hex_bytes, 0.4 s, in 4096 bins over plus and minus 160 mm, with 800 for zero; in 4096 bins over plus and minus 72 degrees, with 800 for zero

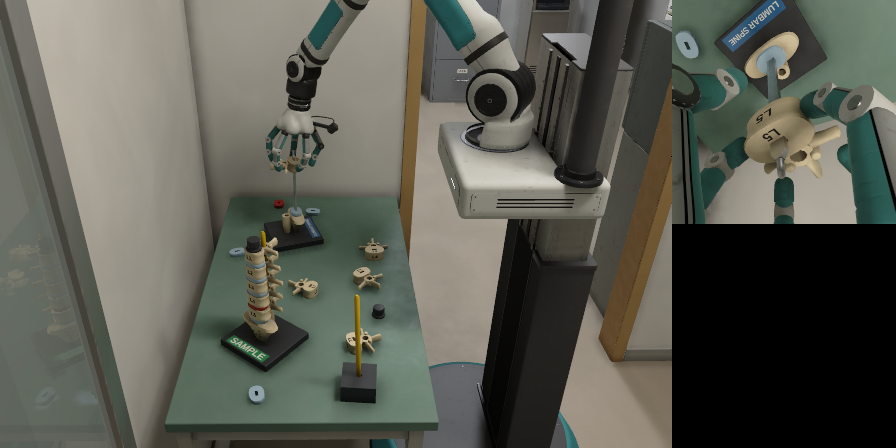R -119 703 1509, -15 99 -5, -94 -16 -32, 92, tips 0 -55 147, 31 -10 147, 32 44 147, -32 44 147, -33 -11 148. Base. Camera 1679, 0 51 86, 100 0 0

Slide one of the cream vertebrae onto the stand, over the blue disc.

7F87CE8956E580080269E800800800800800800800800800800800800800800800800800800
